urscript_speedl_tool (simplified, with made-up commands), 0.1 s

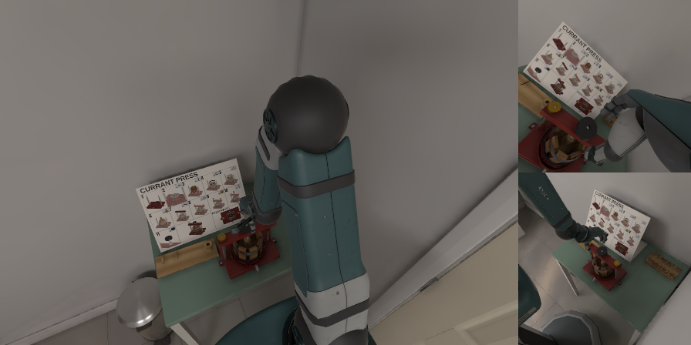R -34 721 465, 0 100 0, -34 0 94, 64, tips 15 7 124, 24 86 125, 6 87 125. Base. Camera 1014, 0 72 69, 100 0 0

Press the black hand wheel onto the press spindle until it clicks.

halt
